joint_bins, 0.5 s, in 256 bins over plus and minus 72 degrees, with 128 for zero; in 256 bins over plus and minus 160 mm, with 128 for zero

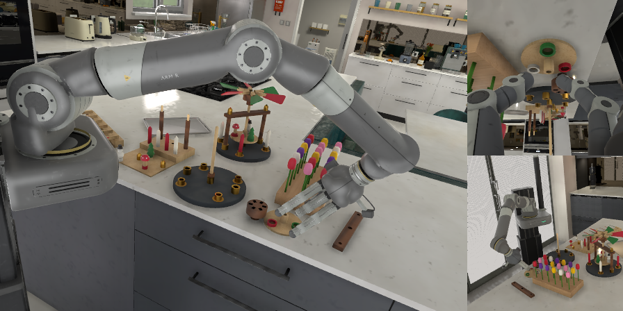R joints 33 65 3 58 -13 103 95, 626 -223 81, -19 54 -82, -96 -29 3, 31, tips 0 -28 176, 30 124 157, 0 26 178, -30 124 157. Torso joints 880. Base. Camera -23 -698 569, 56 71 -43, 82 -56 14

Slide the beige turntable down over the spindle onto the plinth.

127 118 131 149 135 112 136 52 128 128 128 128 128 128 128 128 128 128 128 128 128 128 128 128
